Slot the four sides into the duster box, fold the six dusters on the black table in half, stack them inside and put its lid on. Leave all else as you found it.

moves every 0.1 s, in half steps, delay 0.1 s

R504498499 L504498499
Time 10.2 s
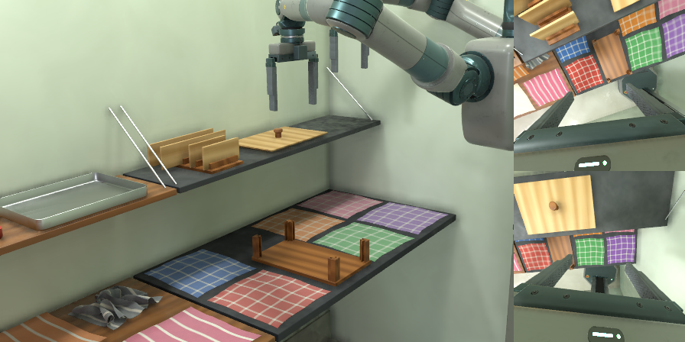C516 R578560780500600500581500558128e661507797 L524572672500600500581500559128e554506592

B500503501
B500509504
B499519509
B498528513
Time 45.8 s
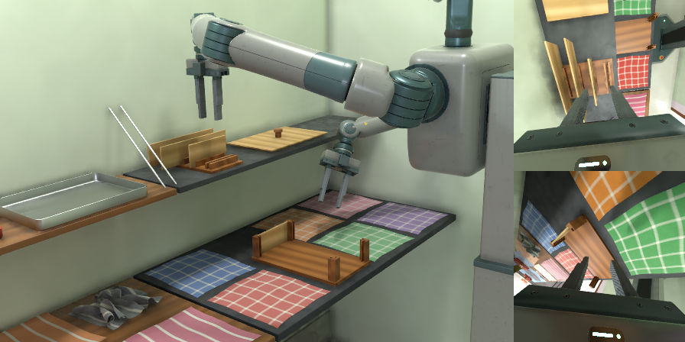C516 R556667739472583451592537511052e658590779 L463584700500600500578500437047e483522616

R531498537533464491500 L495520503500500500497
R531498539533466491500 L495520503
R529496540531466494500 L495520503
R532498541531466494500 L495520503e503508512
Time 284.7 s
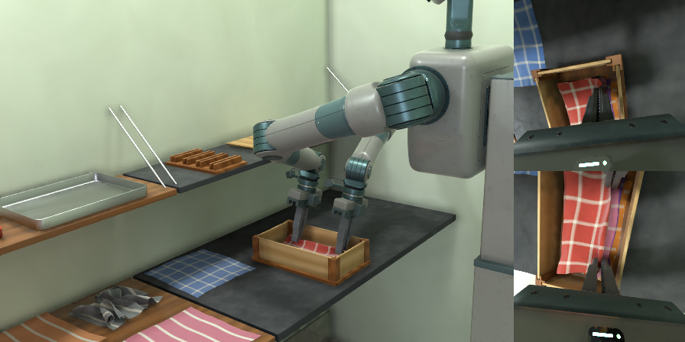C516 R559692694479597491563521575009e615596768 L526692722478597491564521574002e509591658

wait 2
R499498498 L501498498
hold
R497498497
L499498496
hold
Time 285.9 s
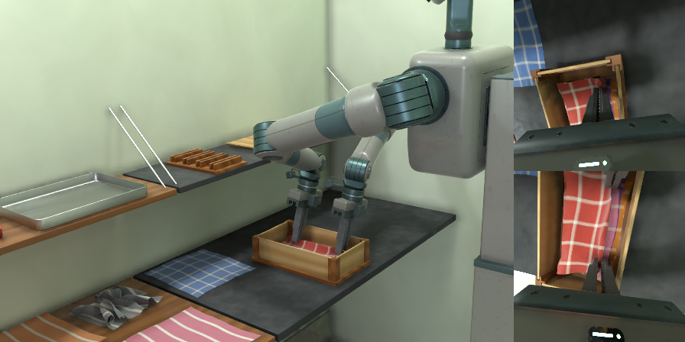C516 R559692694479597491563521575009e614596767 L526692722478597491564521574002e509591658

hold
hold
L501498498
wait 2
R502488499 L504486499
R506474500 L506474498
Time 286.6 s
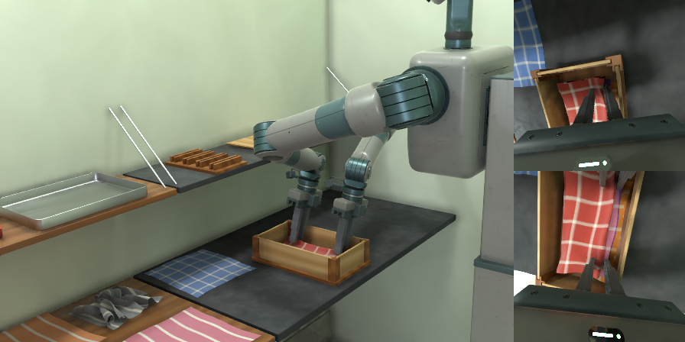C516 R559692694479597491563521575022e615596768 L526692722478597491564521574022e509591658

R509456502 L511454501
R513442503502500499503 L513442501499498498503
R513436501e493454514 L515434500501498498500
R513432501505500497503e485450512 L512432499505498495503
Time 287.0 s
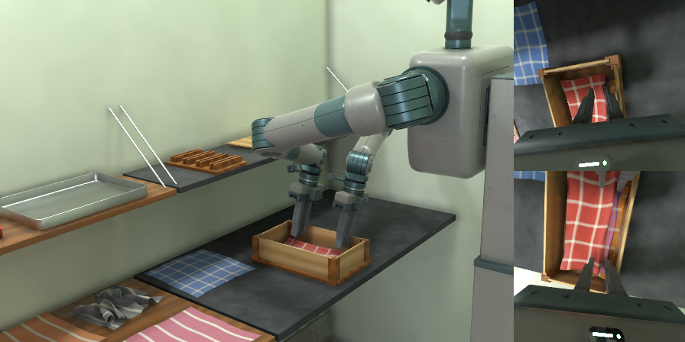C516 R560684695479597491563521575025e615592770 L528685723478597491563521575025e507587658

R510436499507500494500 L511434495507500494500
R510440497508500492500 L509438494508500492500
R507452496 L506450492e475470484
R505462497507500494500 L504462493505498495500
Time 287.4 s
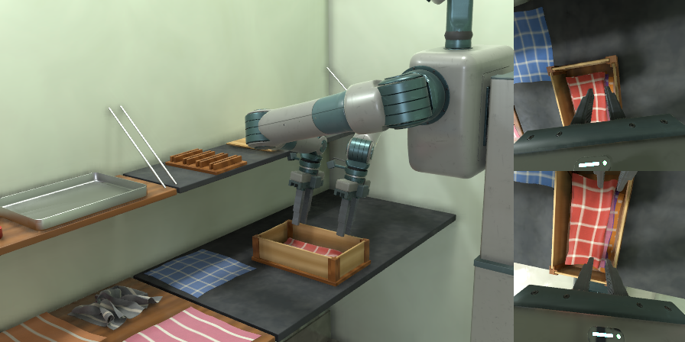C516 R562675695482598495564516575028e612585770 L529675722482598495564516575028e502582655

L503476495
R501486498 L503486497501500498503
hold
hold
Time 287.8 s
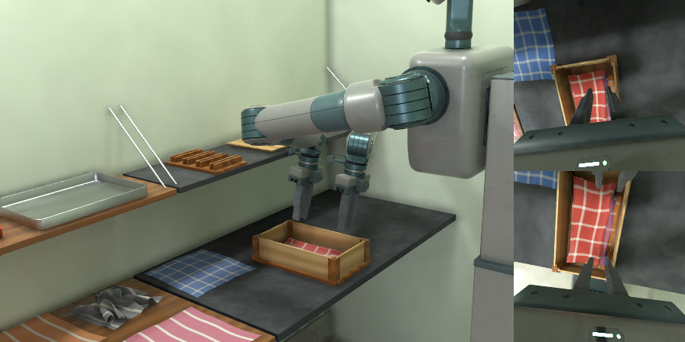C516 R562672695483598497564514575028e610583770 L529672722483598496564514576031e501580654

hold
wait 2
L489496482506500498504
L474492465510500497518
L452488442514500498500
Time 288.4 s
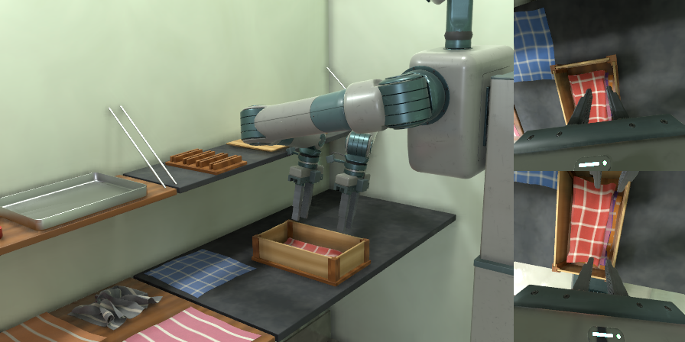C516 R562672695483599496564514575028e609583770 L528672721484599498564512576049e499580652

L433486425516500500517
L422490415516502500500e424486384
L416494410515502502517e429486378
L416498408513502503500e437486378
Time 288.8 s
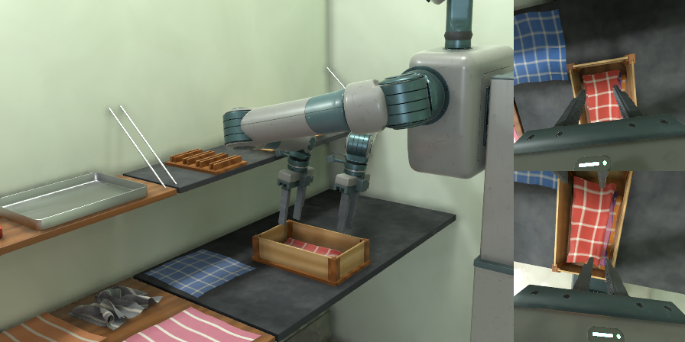C516 R562672695483599497564514575028e609583770 L517671709484598507565505576083e487578635

L414498409511502503517e445490378
L414498409511502503500e450488374
L412500409511502503512e459490374
L412508416512502505500e466492379
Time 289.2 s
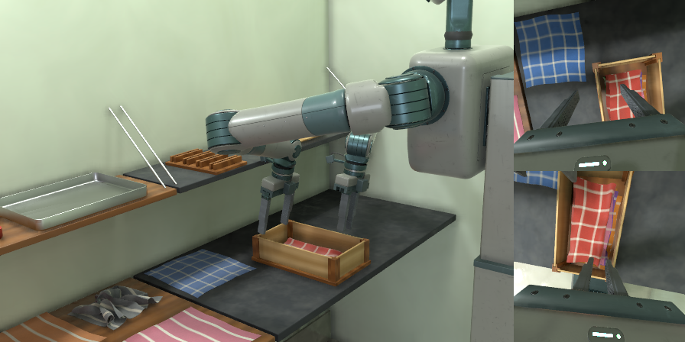C516 R562672695483599497564514575028e609583770 L502671693482597514565501576112e479576615

L412520424510502506505
L409538437508502506500
L406552450508502506505
L404564457506502507500
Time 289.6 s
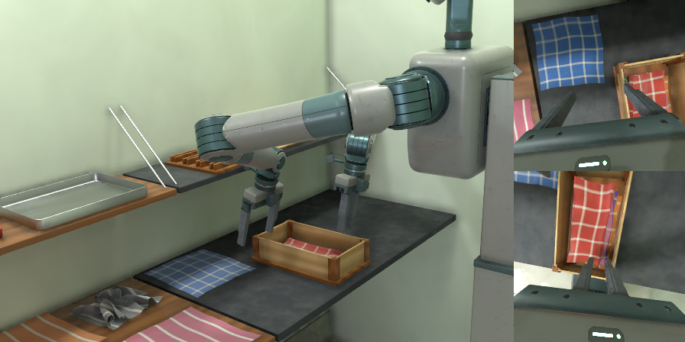C516 R562672695483599497564514575028e609583770 L489675684480596518566500575122e476577599

L405568461506504507505e501526448
L406572465506504509500e503528458
L409572468506504509500e505530465
L420576480e509536485
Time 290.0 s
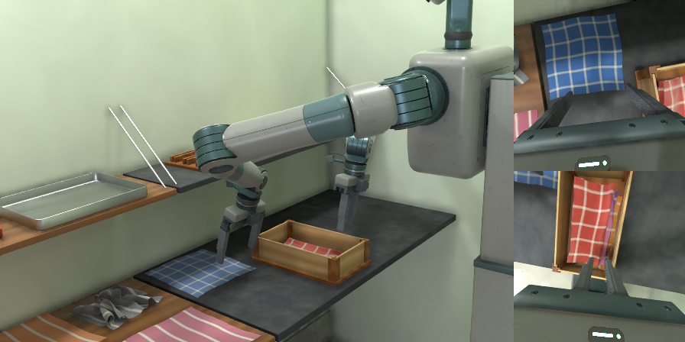C516 R562672695483599497564514575028e609583770 L474687679477595522568500574127e476581591

L435576488e511538501
L452568498e511536518
L468552504502500501500
L485532504
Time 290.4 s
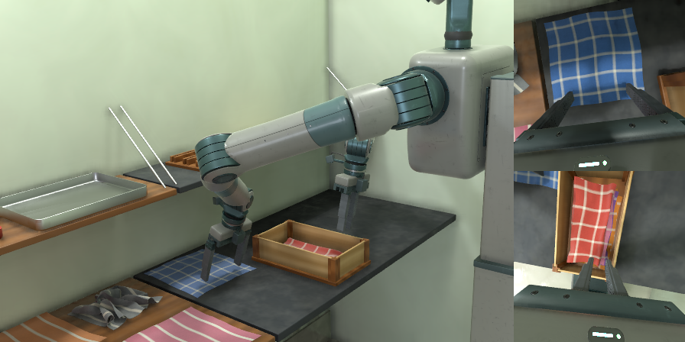C516 R562672695483599497564513575028e609583770 L465698677476594523568500573127e478586591

hold
hold
hold
hold
hold
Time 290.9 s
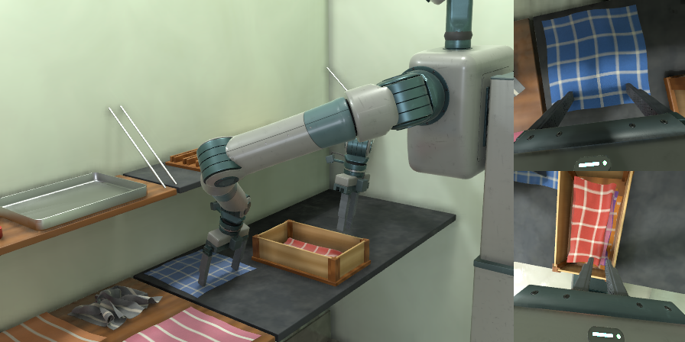C516 R562672695483599497564513575028e609583770 L464700678475594524568499573127e478588592

hold
L502498501
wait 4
L502500499
L502504499
L502508499
L502510499
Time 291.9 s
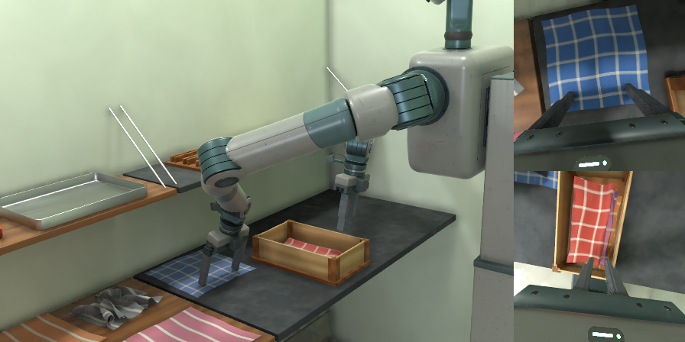C516 R562672695483599497564513575028e609583770 L464701678475594524568500573127e478588592

L502510499
hold
L502508499
L502506499
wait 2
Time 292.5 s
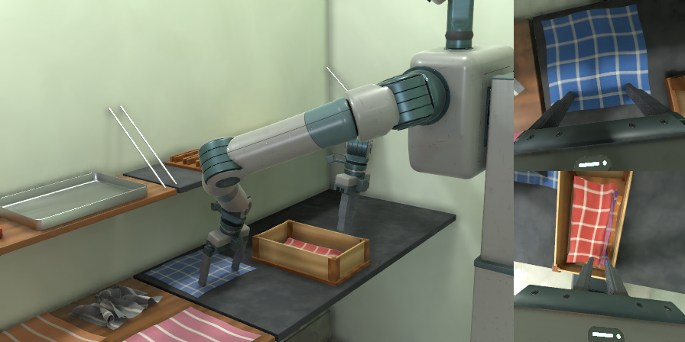C516 R562672695483599497564514575028e609583770 L464701678475594523568500573127e478588593

L511506493
L521506484
L535506474
L548506463
L557506456499498498500
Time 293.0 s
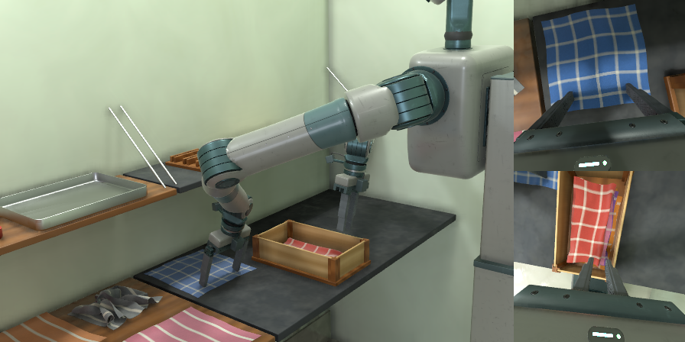C516 R562672695483599497564514575028e609583770 L466701677474594524568500573127e478589590

L560506453e503510470
L560506451e503508470
L560506453
L560506451
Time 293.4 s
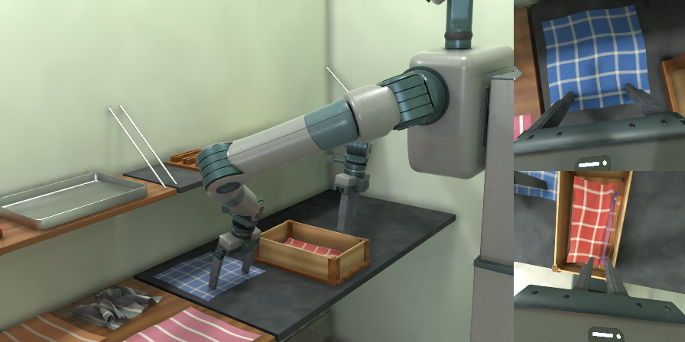C516 R562672695483599497564514575028e609583770 L474701670474593524568500573127e479590584

L560506451
L560506453499498496500
L560506453
L560506453e506512476
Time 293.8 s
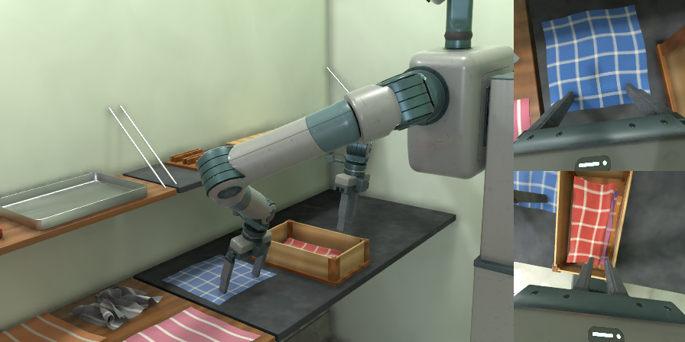C516 R562672695483599497564514575028e609583770 L482701664474593524568500573127e480592578

L558506454499496498500e507512478
L544506464
hold
hold
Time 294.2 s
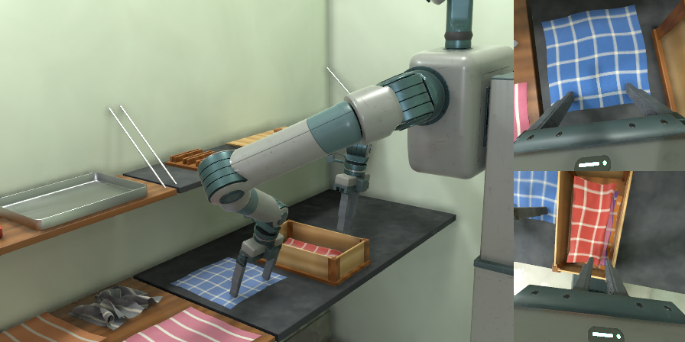C516 R562672695483599497564514575028e609583770 L489701658473593524567500574127e480593575

L511506493497500497500
hold
L509506494
hold
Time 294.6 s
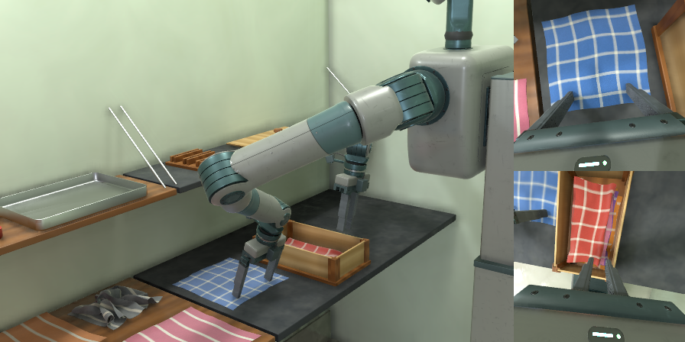C516 R562672695483599497564513575028e609583770 L490701658474594524567500574127e480593575

L512506491
L524508481
L539508469
L551508460499498498500
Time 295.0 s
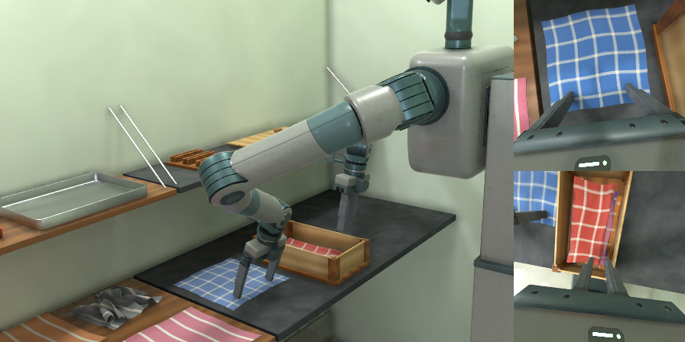C516 R562672695483599497564514575028e609583770 L492701657474594524567500574127e481593574

L558508454
L560508451
L560510451e509514479
L561510451497498497500
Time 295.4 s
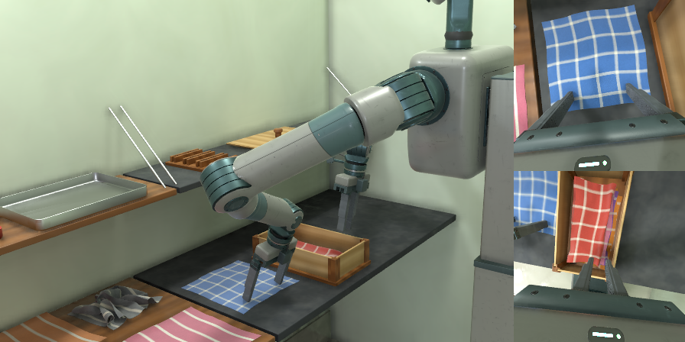C516 R562672695483599497564514575028e609583770 L499701651473593524566500575127e482596570

L561510451
L563510450
L563510448
L563510448497498497500
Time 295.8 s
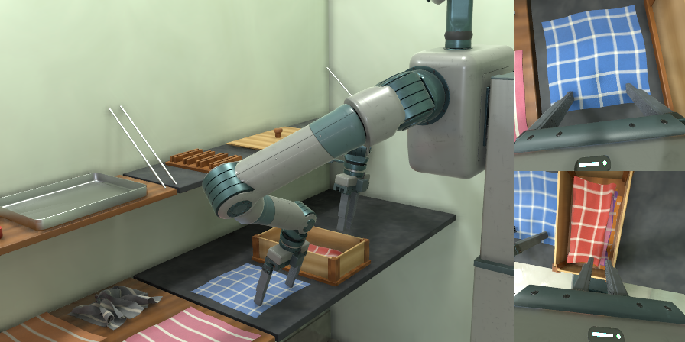C516 R562672695483599497564514575028e609583770 L507701645473593524566500575127e484598566

L561510449e512518482
L560510451
L555510457
L548510463
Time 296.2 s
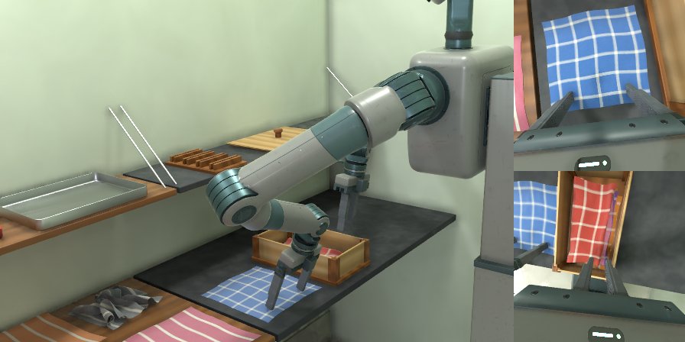C516 R562672695483599497564514575028e609583770 L515701639473593524566500576127e486601563

L539510469
L529510476
hold
hold
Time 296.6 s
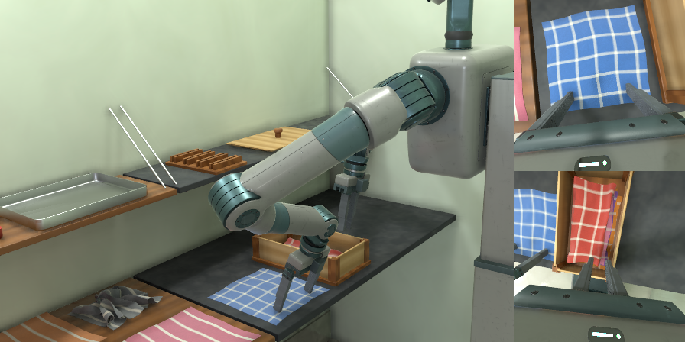C516 R562672695483599497564514575028e609583770 L519701636473593524566500576127e487602562

hold
hold
R501498496500498500504 L505492495497498495497
R497496488502498499507 L496474501494498493490
R490494476503498495500 L471458524491498490490e474454526
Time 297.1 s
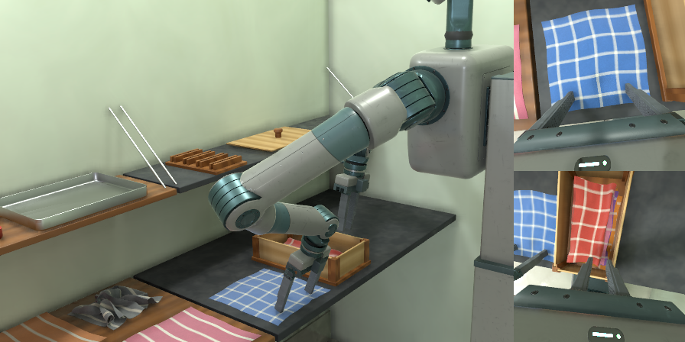C516 R562672694483599497564513576035e609583770 L519700635474594522565500576117e487602561

R482492463504500493504 L444450548488500487478e461432541
R476494455506500490500 L426454565485500481500
R474494449506500490504 L417462571482502480486
R468494442506500490500 L415466572482502480500
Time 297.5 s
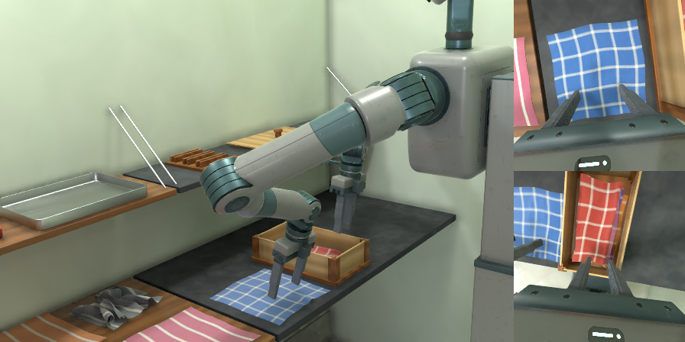C516 R558672688488599499564508576043e599583764 L509694643482597515565500576081e481591568

R462494434506500490500 L419472571485502481488
R450496420504500491500 L427480567487500483500e480456567
R441498410502500491505 L433490561488500485487
R433500402500502494500 L439496558488500487500
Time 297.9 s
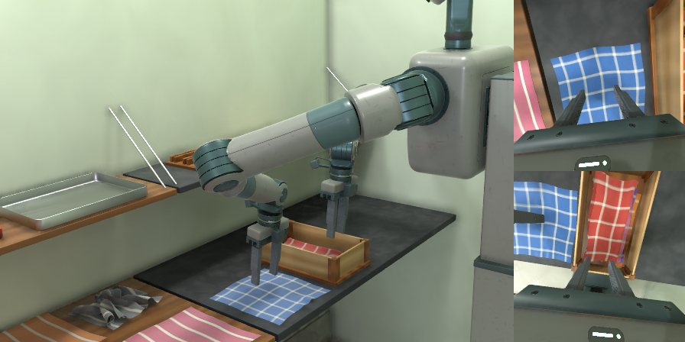C516 R551671677493600502565503576048e585584752 L496690654492599508566500575056e477584577

R430502398500502494500 L443500552489500488494
R427508397 L450504546491500490500
R427518397499502496500 L462508537494500491500
R427528401497500497500 L475512523
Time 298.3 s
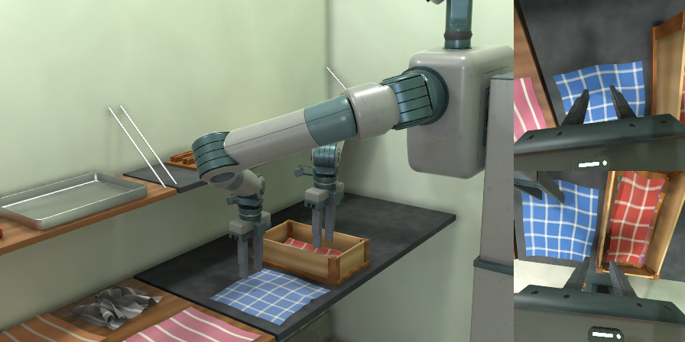C516 R540673661497600502565500576048e573586736 L488691661498600502566500575050e477583586

R425538404497500497503 L485514514497500497500
R426546408495500497500 L492516508
R429552409 L496518507
R434566420 L497520505
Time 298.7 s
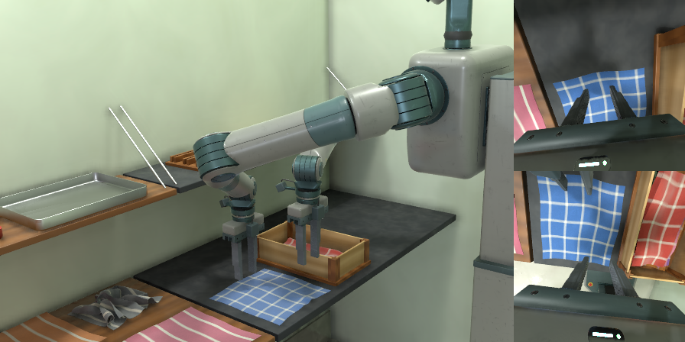C516 R528679646500600501566500576051e565592719 L485694663500600501566499575050e477584589

R440578431498500501500 L499522504
R452586444 L499524502e504512515
R463588460 L501524502500500500500
R477578475 L502522501
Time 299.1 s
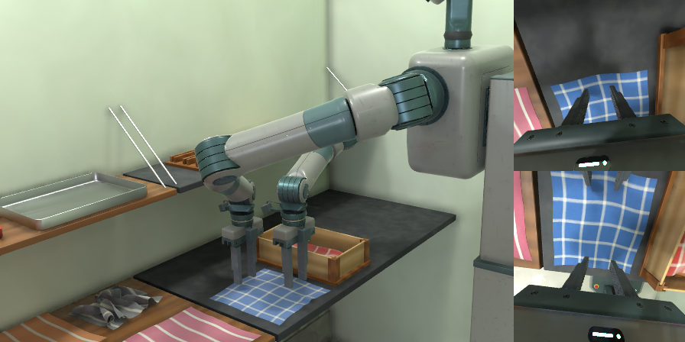C516 R519692636501600500566499575051e563599704 L485698663500600501566499575050e478586591

R487562489 L502518501
R495538495 L504512501
R499518498
hold
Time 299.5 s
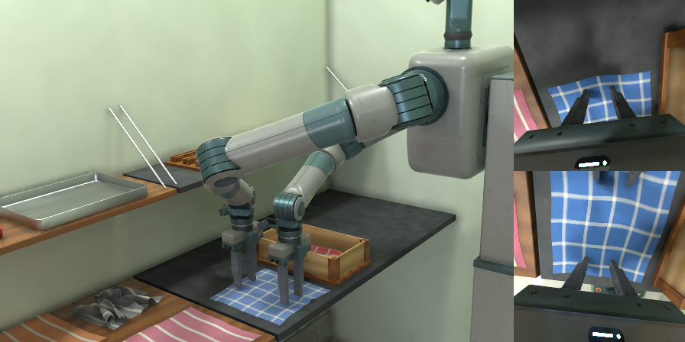C516 R517700635500600500566500575051e564603700 L485700664500600501566499575050e478587592

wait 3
L502498499
R505498503
hold
R505498503
